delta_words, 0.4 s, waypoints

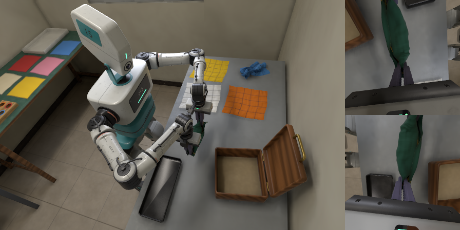R -52 944 508, 1 100 0, 93 -1 -37, 6. L 20 944 686, 0 100 0, -93 0 37, 7. Base. Camera 1052, -11 77 62, 99 15 0

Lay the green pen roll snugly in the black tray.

R right 0 close 1 L right 0 close 1 B500500486
